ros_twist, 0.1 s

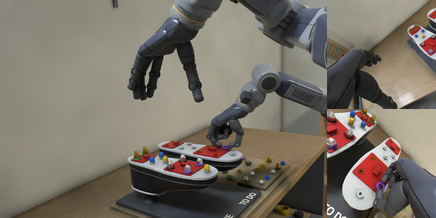R 498 -100 150, 0 2 -100, 98 20 0, 9, tips 18 30 107, 18 62 109, 7 44 66, -10 41 59, -22 41 53. L 393 266 380, 0 0 -100, -100 0 0, 96, tips 15 12 123, 21 -106 124, 4 -106 125, -13 -107 122, -28 -104 102. Base. Camera 2 747 482, 64 -74 -20, -77 -64 -6

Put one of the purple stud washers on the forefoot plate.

right_twist: {linear: {x: 0.002, y: 0.004, z: -0.010}, angular: {x: 0.00, y: 0.00, z: 0.00}}
right_gripper: {position: 0.000}
right_thumb: {thumb_x: 0.000, thumb_y: 0.000, thumb_z: 0.000}
right_index: {index_x: 0.000, index_y: 0.000, index_z: 0.000}
right_middle: {middle_x: 0.000, middle_y: 0.000, middle_z: 0.000}
right_ring: {ring_x: 0.000, ring_y: 0.000, ring_z: 0.000}
right_little: {little_x: 0.000, little_y: 0.000, little_z: 0.000}
left_twist: {linear: {x: 0.000, y: 0.000, z: 0.000}, angular: {x: 0.00, y: 0.00, z: 0.00}}
left_gripper: {position: 0.096}
left_thumb: {thumb_x: 0.000, thumb_y: 0.000, thumb_z: 0.000}
left_index: {index_x: 0.000, index_y: 0.000, index_z: 0.000}
left_middle: {middle_x: 0.000, middle_y: 0.000, middle_z: 0.000}
left_ring: {ring_x: 0.000, ring_y: 0.000, ring_z: 0.000}
left_little: {little_x: 0.000, little_y: 0.000, little_z: 0.000}
cmd_vel: {linear: {x: 0.000, y: 0.000}, angular: {z: 0.00}}
